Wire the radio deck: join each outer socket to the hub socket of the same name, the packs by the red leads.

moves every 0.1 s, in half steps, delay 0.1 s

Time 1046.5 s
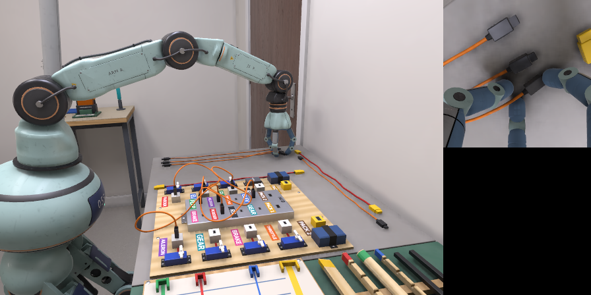C518 R546586502500600500563500423026t500487647i533519647m489506647e468498474

Rt500502500i499500500
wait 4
Ri500500499
hold
hold
R498488499501502492500
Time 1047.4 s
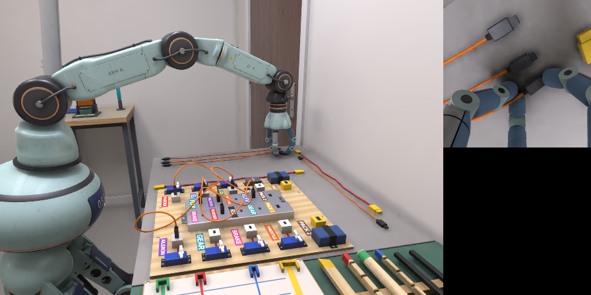C518 R546586502500600500563500423021t500492647i533519646m493504647e468498474

R496476499502504479500i500500501
R494470500503506460500
R490470498505508446500
R487470499506510447500
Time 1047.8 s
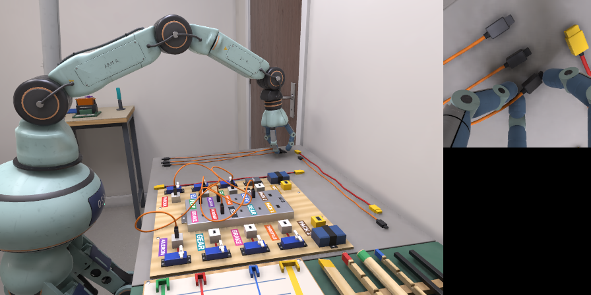C518 R546582502516599501560491421021t500492647i533519647m493504647e463484473

R487476501505508455500
R491488505505502472500
hold
hold
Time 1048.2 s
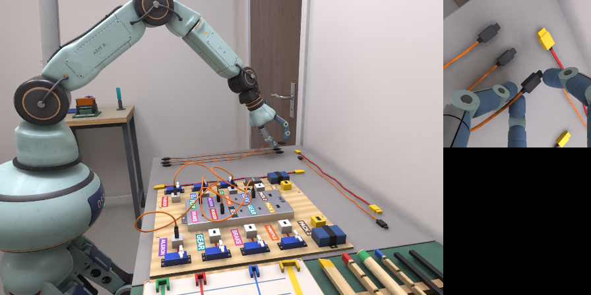C518 R545577502547588504551476417021t500492647i533519647m493504647e453468472

hold
hold
hold
hold
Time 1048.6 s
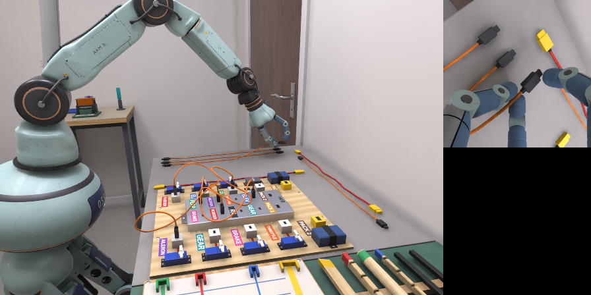C518 R545577502548588504551476417021t500492647i533519647m493504647e453468472

hold
hold
Ri488493501
Ri491495503
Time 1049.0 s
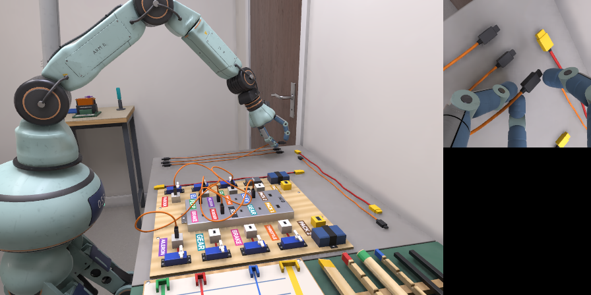C518 R545577502548588504551476417020t500492647i533519647m493504647e453468472

Ri491495503
Ri490494501
Ri487493499
Ri486492497
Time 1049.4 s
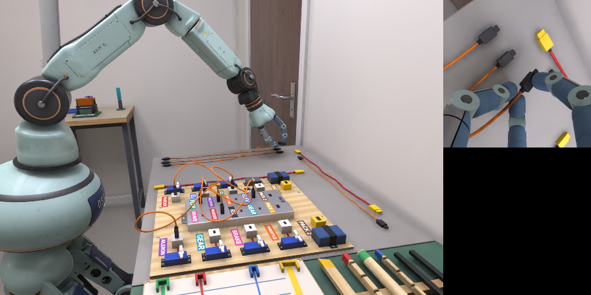C518 R545577502548588504551476417013t500492647i523513650m493504647e453468472

Ri488493497
hold
Ri490494496
Ri489493495
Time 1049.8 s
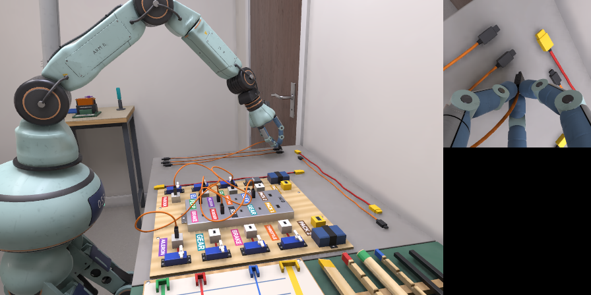C518 R545577502548588504551476417002t500491647i509505647m493504647e453468472

Rt500502499i489493495
Rt500503499i489493494
Rt500504498i489494493
R501500498499502502500t500506497i489495492
